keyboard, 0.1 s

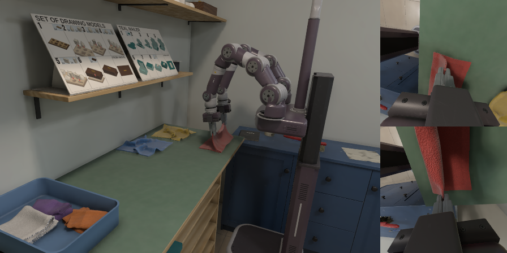R 253 494 1727, 16 99 -7, -91 17 38, 5. L 161 495 1499, 17 98 -8, -90 18 38, 5. Base. Camera 1463, 1 29 96, 100 -5 0

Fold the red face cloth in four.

R> a5 f6 w3 l1 x1 L> a5 f6 w3 l1 x2
